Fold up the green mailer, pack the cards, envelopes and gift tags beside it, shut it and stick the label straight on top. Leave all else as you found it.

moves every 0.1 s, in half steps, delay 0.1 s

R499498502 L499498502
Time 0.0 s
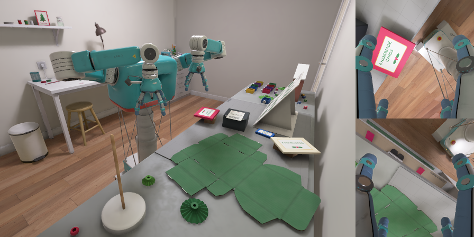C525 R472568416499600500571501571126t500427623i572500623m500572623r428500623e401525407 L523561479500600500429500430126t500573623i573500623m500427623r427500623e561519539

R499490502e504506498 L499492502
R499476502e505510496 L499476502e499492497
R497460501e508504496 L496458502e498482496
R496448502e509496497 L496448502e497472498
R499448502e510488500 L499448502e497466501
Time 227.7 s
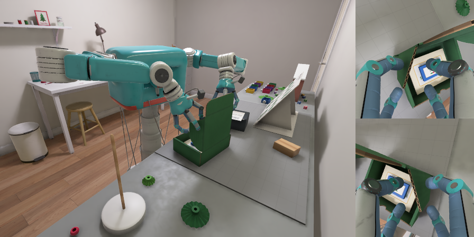C525 R512571386551585511422552466052t500470623i529500623m500535622r470500623e412519376 L549569423491585449467449421054t500530623i530500623m500463622r470500623e588536514

R471446506490486499500 L494446529497512492500
R474450506491488498500 L496450526498510493500
R485468503 L498468514
R494488500498498499500 L498488506500502497500
hold
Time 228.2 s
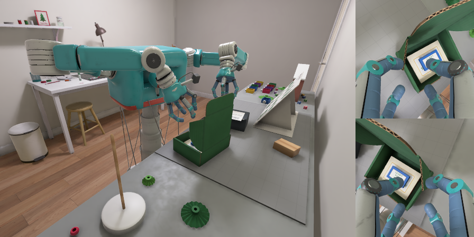C525 R507561387551585511426550455047t500470623i529500623m500530623r470500623e407515376 L549558429491585448457450425047t500530623i530500623m500470623r470500623e589531516

L499498502
R502494501502504501500t500496500i505500501m500504500r496500500 L499498504502496504500t500504500i504500500m500496500r496500500
R511476494510526506500t500492500i508500501m500508500r492500500 L499504526507474517500t500512500i512500500m500488500r488500500
R524456484522550511500 L500510552510450528500t500520500i520500500m500480500r480500500
R534438479526560512500i505500500e545460510 L495516575514438533500t500518500i519500500m500482500r481500500
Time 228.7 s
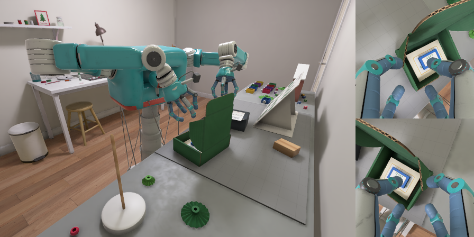C525 R508558385550586509420550468056t500465623i534500623m500534623r466500623e410512377 L548560432491586450471450419059t500537624i536500623m500464623r464500624e590532520

R541430477525564511500 L490524582515436534500m500487500
R553438485525564508500 L493540563514436533500
R567454499525564508500 L500558540515436532500
R576470510525564508500 L500568521515434532500
R578480517523566507500 L498568514514434530500
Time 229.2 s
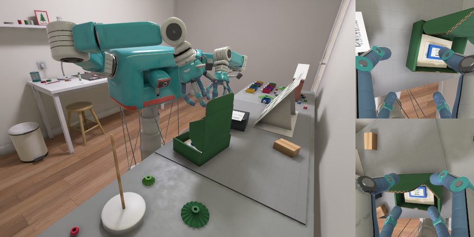C525 R523543382545589501414542530063t500462623i537500623m500538623r462500623e429503382 L548571448492590457536462415090t500552624i552500623m500448623r449500624e592539529

R575486520522566506500 L494564510513434527500
R572488520520566504500 L490560505513432527500
R570492521519568503500 L490554494513432527500
R565496522517568502500 L490548484513436525500
R556512527518568500500 L494540471511448518500
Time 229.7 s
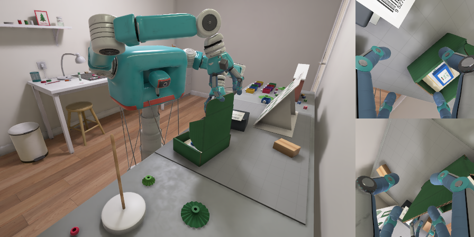C525 R543541386539592493449528581063t500462623i537500623m500538623r462500623e452499393 L546588448493593464587488451090t500552624i552500623m500448623r448500623e589551526

R542532528517568499500 L500532463506466511500
R523540522515568497500 L503528469503482505500
R504536520514562496500 L503528481
R484520528502540494500 L501524493
R466504539490518494500 L500518497e499504502
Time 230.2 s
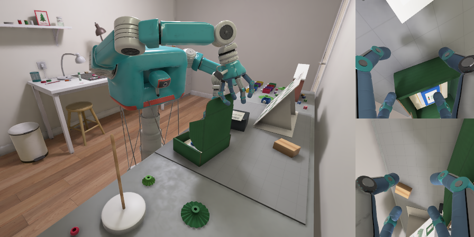C525 R550550392534593484504516599063t500462623i537500623m500538623r462500623e459499398 L547597441494594467596497472090t500552624i552500623m500448623r448500623e586557521

R458496546483506496500 L497514500
R455498549483502496500 L499512502
R446506562482502490500e466452505 L499510502
R437514570481502486500 Lr502500500
R445520558488500490500 Lr503500501
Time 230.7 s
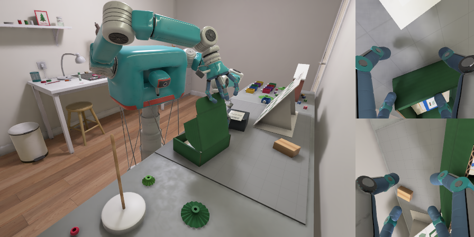C525 R538551405539586468510531595063t500462623i537500623m500538623r462500623e450487399 L546600441493594465596496471090t500552624i552500623m500448623r446500622e586557521

R462522541i501500500
R474526527 Lr504500501
R480530523i502500500 Lr505500501
R484536518505502504500i503500500 Lr506500501
R492540512508502507500i505500500
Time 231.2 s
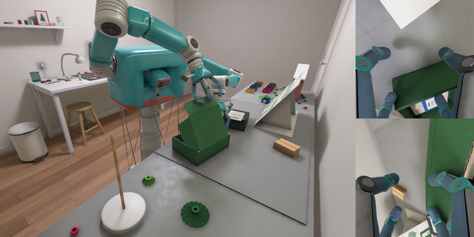C525 R529557414542584465511534593062t500462623i535500623m500538623r462500623e449487398 L546600441493594465596496471090t500552624i552500623m500448623r445500622e586557521

R499542504511500509500
R505542497512498513500t500503500i504500501m500499500r503500500 Lr507500502
R508538494509500513500t500505499i497500501m500494499r507500499
R510532495505502512500t500512497i488500498m500483496r517500496 Lr508500502
R510528495t500521493i474500491m500469488r530500488
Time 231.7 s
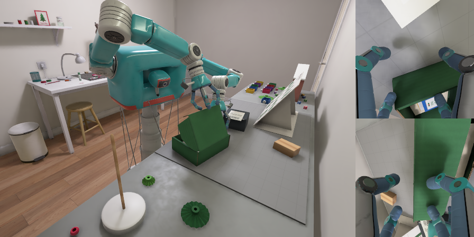C525 R529565414533590471509528596055t500465623i529500620m500534623r466500623e453493397 L546600441494593465596496472090t500552624i552500623m500448623r446500623e586557521

R509522492t500523491i472500488m500468485r531500486 L500502503t500502500i502500500m500498500r507500502
R507520492t500510497i484500495m500486495r518500494 L501480511r507500501
R504512495t500502500i495500500m500500502r507500499 L503454521502500501500
R491478508500500503500t500497502i504500503m500505504r499500501e492482506 L513440522496500510500r503500500
R479444519503500503500t500494501i508500502m500507503r495500501e478464507 L523438520493500520500r497500499
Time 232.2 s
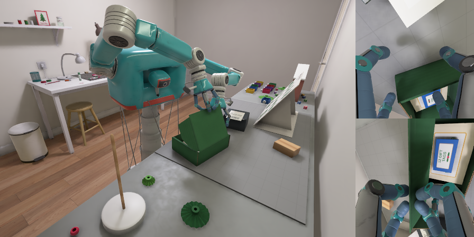C525 R530568414532590471509527596015t500481618i512500616m500510615r481500619e453493398 L547594444492593465596497471093t500553624i553500623m500447623r452500624e588554525

R481434510514494496500t500495500i509500501m500507501r494500500e456474486 L531430519489500525500r495500499
R485442490525490490500t500495500i508500501m500507501r494500500 L537416519486498528500r494500499
R486446470529488488500t500488502i515500503m500517504r487500502 L539412504488498529500
R486442458530486486500t500479504i524500505m500527506r478500503 L542412486488500526500r498500500
R479454448530486486500t500475503i529500505m500532505r474500503 L537416466488500526500
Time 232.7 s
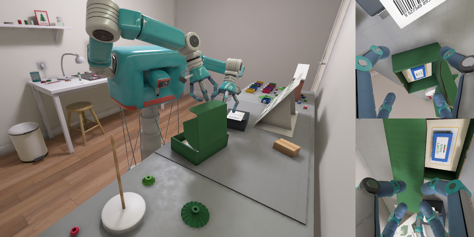C525 R526553412539592490503510599040t500470620i525500619m500523619r471500620e437492389 L556574446471585456594518472093t500554624i553500623m500447623r446500623e592548536

R473474437530488486500t500481502i523500503m500525503 L529426448488500526500
R470498431529488485500i515500501r488500501 L518440431489500528500
R469514428529488485500t500495500m500507500r494500500 L507452422491498526500
R468520430529488485500 L496468428489498525500
R468520433530488484500m500502500 L492480445489500525500
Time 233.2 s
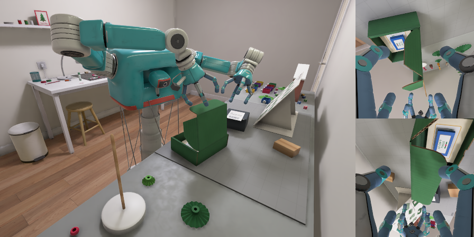C525 R519551395550584520491482598091t500447623i552500623m500552623r448500623e419506379 L561557429452570448588537469093t500554624i553500623m500447623r446500623e589547522

R468522433529488482500 L495490472494500516500
R470524434527488484500 L498494490
R473520445527488484500
R479514458527490484500
R488508477516494490500
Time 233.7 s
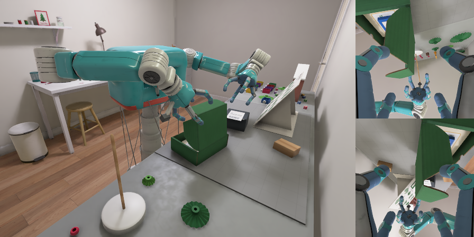C525 R512557379558567546477459588093t500447623i553500623m500553623r447500623e411523375 L560555423445563445584544468093t500554624i553500623m500447623r446500623e588549519

hold
R500496503
hold
R502502504499500502500t500497500i504500500m500504500r497500500 L494502498500502497500t500503500i503500500m500497500r497500500
R517520526491502511500 L473516474503508484500
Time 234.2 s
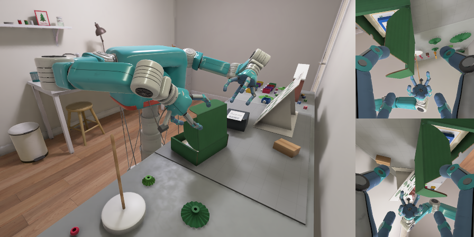C525 R511557377559563550474456586093t500446623i553500623m500553623r447500623e412524375 L560555423445564445584544468094t500554624i553500623m500447623r446500623e588549519

R532536546484504518500i503500500m500503500r497500500 L453530454509512474500m500497500
R527530542490508521500 L452528461516502485500
R514518530501512520500 L465518483521486503500
R509508526507514519500 L471512496525478511500
R509508526508512518500 L471510496524480512500
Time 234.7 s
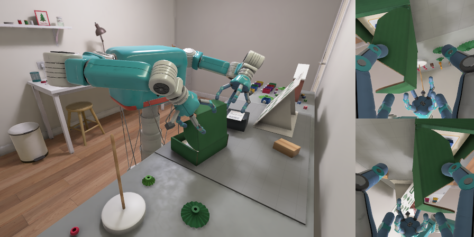C525 R517565385551574543487457589099t500444623i557500623m500556623r444500623e419521376 L551562416451575454587541474099t500556624i556500623m500444623r443500623e584545508

R510506522508508512500 L474508493516488509500
R510502519506504505500 L478502492508494507500
R511500520506502502500 L478500492
R510500519 L478500492500498503500
R504500517498500499500 L483500498498500499500i499500500
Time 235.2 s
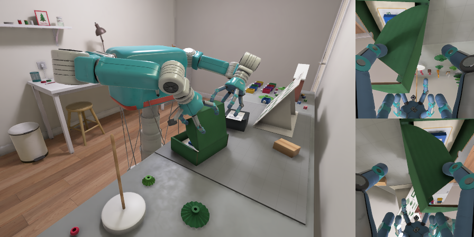C525 R519567391547576545495451587099t500444623i558500623m500556623r444500623e423520376 L545564414450576458586549486099t500556624i558500623m500444623r443500623e581545504

R496500517491500495500i498500500 L485500508494500492500
R481508525478496483500 L476508522480504480500
R467516538465492473500i497500500 L464514535470508471500i498500500
R461520545462490467500e436474500 L456520541464510466500
R462522547464488466500i498500501e442478503 L458522543461512466500i498500500
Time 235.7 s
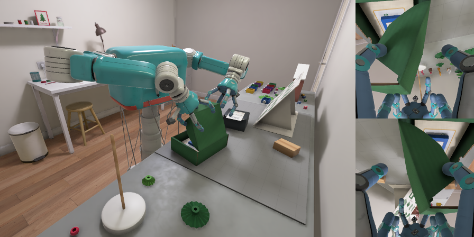C525 R516569397556576533486469594100t500444623i557500623m500557623r444500623e412517376 L538567418461576448592531476099t500556624i558500623m500444623r443500623e585548512

R461532545473478461500 L461532545459522477500
R460538540484470460500 L466538545459532489500i498500500
R473526522491478474500 L481526528473524495500
L494508510
hold
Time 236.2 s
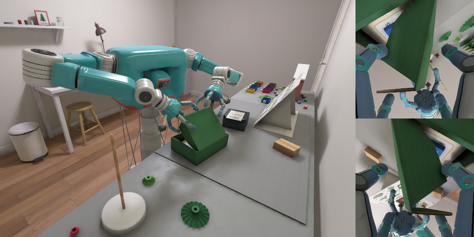C525 R507576406571563532464494593100t500444623i556500623m500557623r444500623e401522376 L531574428461563433588506454099t500556624i556500623m500444623r443500623e587558524

R500498500 L497498500i500500501
R497502500501498498500 L497502503500502503500
R487522499506488500500 L499520513500510506500
R476540497509480502500 L503540524501518508500
R474534499507490492500i501500500 L504536522493510508500
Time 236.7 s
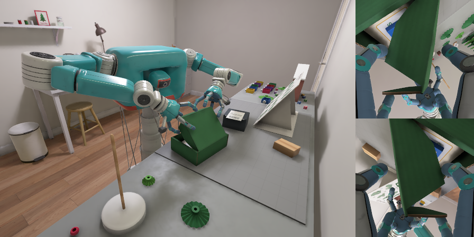C525 R506580406569562538458492590100t500443623i556500624m500557623r443500623e399528376 L531578429455562435586509449100t500557624i556500623m500444623r443500623e587560528

R482520503503504481500 L504520517483494504500
R485512503501512477500 L498510514477486502500i501500500
R484512500500514476500 L499508513476486500500
R486512498500514476500 L501510511475486502500t500500499
R489512501500514479500 L501510511479488503500
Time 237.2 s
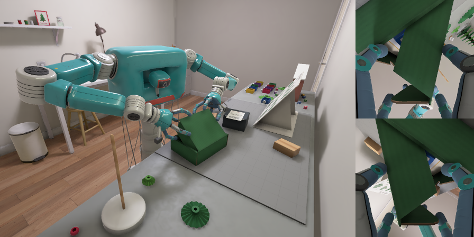C525 R502584406580548535462498592101t500443623i553500624m500557623r443500623e390535378 L531583433458548423588502453100t500557623i556500624m500444623r443500623e584571539

R498510506499510492500i506500499 L498508506492490501500
R505508507499508502500i509500499 L497506497503492497500t500499500i505500499
R508506509498506509500i513500499 L497504495510494495500i507500499
R508504507495508512500i515500499r502500501 L498504493511492494500i509500499r501500500
R507506504494510516500i516500498r503500501 L497504492515490492500i510500499
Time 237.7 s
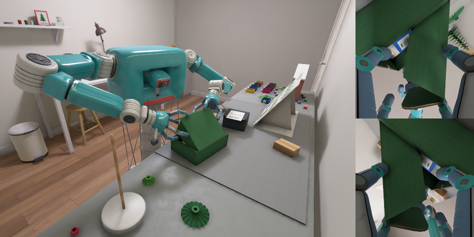C525 R502585406584547527469501595100t500443623i548500624m500557623r442500623e401516377 L531584433465547419592499460100t500557623i551500624m500444623r442500623e581575539

R507508504493512518500i518500498 L495504490518488489500i511500498
R509510505491514519500i519500497 L496506489519486487500i512500498r502500500
R509510502491516519500i521500497 L496506489518484489500i513500498r502500500
R507510501493516518500i522500496 L499506492517482493500i514500498r503500500
R506510500495518515500i523500496r502500500e556466524 L501506493515482495500i514500498
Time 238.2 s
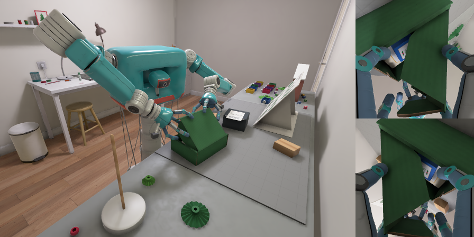C525 R504586406579561512481505598100t500443623i549500624m500557623r443500623e423495384 L531584431481560423596495472099t500556623i552500623m500444623r443500623e579575528

R504510498497520513500i525500495e542478518 L501506493512482495500i515500498
R503512497497518513500i526500495e542482518 L501506493514482493500i516500498r501500501
R505514497498514517500i527500494e544480522 L501508493518486494500i516500498
R507516498500508524500i528500494e548476531 L501512490525492495500i517500497
R508516499501506527500i530500493 L501514490528494495500i517500497r499500500
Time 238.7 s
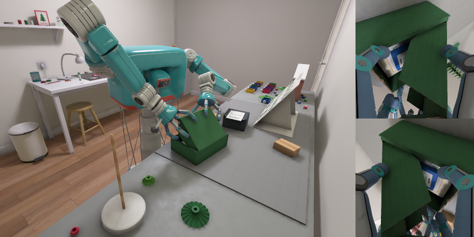C525 R506587405570571498495507600100t500443623i550500623m500557623r444500623e434487391 L531585429494570429599493485099t500556623i553500623m500444623r444500623e577572518

R506516500500506521500i531500493 L499512492524496497500i518500497
R501514498499504513500i532500492r501500500 L501510496514498499500i519500497
Ri532500492 Li520500496r501500500
Ri533500491 Li521500496
Ri534500490 Lr502500500
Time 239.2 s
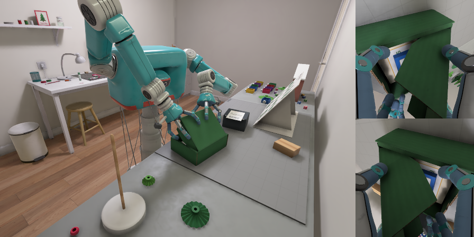C525 R508588405561579496497508600101t500443623i551500623m500557623r443500623e441482398 L531586428497579439599493487099t500557623i553500623m500444623r442500623e576570512

R492508501i535500490 L499504504i522500495
R482498506i536500489 L495496515
R471486512i537500489 L490484523503500500500i522500495r503500500
R463476518i536500488 L485470532
R464468517i529500489r501500500 L485460532i503500499
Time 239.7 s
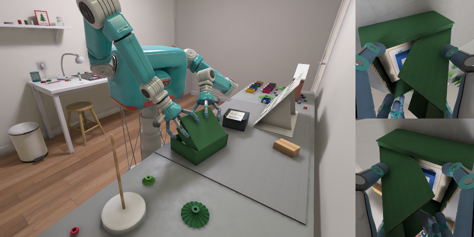C525 R504586407560580496497508600100t500443623i571500621m500557623r443500623e437478399 L530584431497580440599494487099t500556623i570500621m500444623r442500623e577569512

R477454509i488500504 L493452523i487500503r501500500e511472494
R487452502503496497500i474500509 L501454511499502502500i484500504r500500501
R499464492508486494500i472500509r499500500 L508466499495512506500i487500503r499500500
R506480481512478489500 L516480490491522511500
R510486477512474486500 L520486486488524514500
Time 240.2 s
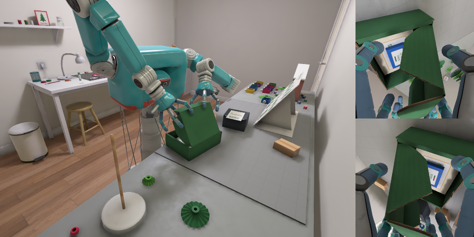C525 R501576407563578503490504599100t500443623i562500622m500557623r444500623e424476396 L530574434491578438598496481099t500556623i559500623m500444623r443500623e580565515

R508486478513474485500 L519486487485524514500i498500500
R507486480512476484500i498500500 L519486487484524512500
R507492480510480485500 L517490486486520509500
R509506484505488491500 L512506486492510506500
R509516492 L506516490
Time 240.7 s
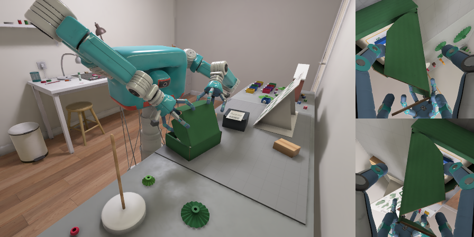C525 R503574402569568525470496595100t500444623i557500623m500557623r443500623e409493384 L535572430470568433592503462099t500556623i557500623m500444623r443500623e582568523

R507510501501500498500 L501512496
hold
hold
R499498502
R493498496 L505498507
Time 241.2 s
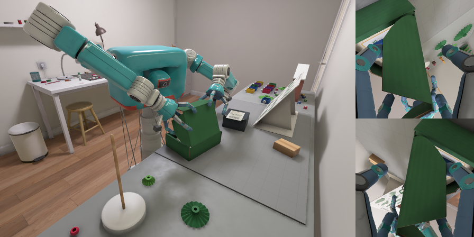C525 R504576401570567526469496595100t500444623i557500623m500557623r443500623e410496383 L535574429470567433592503462099t500556623i557500623m500444623r443500623e581569523

R476498482 L521496521
R461496469 L535494536
R454492465 L541494541
R457486468 L537488537502500501500
R473468476505502504500 L527468524503500505500
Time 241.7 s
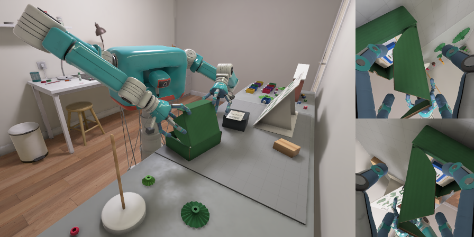C525 R496576395570567526469495595100t500444623i557500623m500557623r443500623e399497383 L543573436470568433592503462099t500556623i557500623m500444623r443500623e585567533

R491448486508504507500 L518450510508500509500
R502440494509504508500 L510442498509500511500
R513446498511504509500 L503446487509500511500
R533460499511504509500 L496462468508498512500
R543476500508502507500 L496478459509498511500
